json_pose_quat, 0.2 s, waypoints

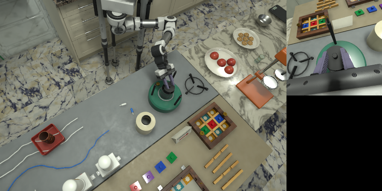R 612 407 190, 52 53 -67, 71 -71 -1, 34. Base. Camera 1159 233 1104, -44 2 -90, -15 98 10
{"arm": {"position": [0.612, 0.407, 0.190], "rotation": [0.158, -0.845, -0.350, -0.371], "gripper": 0.034}, "base": [0.000, 0.000, 0.000]}

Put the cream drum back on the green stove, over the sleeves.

{"arm": {"position": [0.617, 0.404, 0.225], "rotation": [0.156, -0.845, -0.346, -0.376], "gripper": 0.074}}
